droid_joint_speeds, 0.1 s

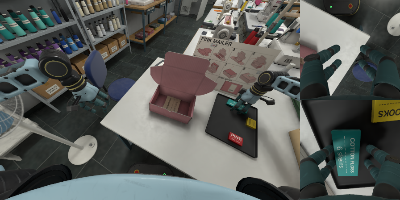R joints 98 67 -120 68 102 -71 -144, 493 -512 819, 0 0 -100, -79 61 0, 65, tips 19 -40 131, 19 41 131, -19 40 131, -19 -41 131. L joints 97 79 -89 131 102 -87 -38, 361 242 951, 0 -17 -98, 0 98 -17, 40, tips 19 28 131, 19 -28 131, -19 -27 131, -19 28 131. Torso joints 640. Base. Head 3 53. Camera 127 4 1332, 60 3 -80, 6 -100 0

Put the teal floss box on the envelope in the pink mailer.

[0.00, 0.00, 0.00, 0.00, 0.00, 0.00, 0.00, 0.52, 0.000, 0.000, 0.000, 0.000, 0.000, 0.000, 0.000, 0.000, 0.000, 0.000, 0.000, 0.000, 0.00, 0.00, 0.00, 0.00, 0.00, 0.00, 0.00, 0.64, 0.000, 0.000, 0.000, 0.000, 0.000, 0.000, 0.000, 0.000, 0.000, 0.000, 0.000, 0.000, 0.000, 0.000, 0.000, 0.00, 0.00, 0.00]
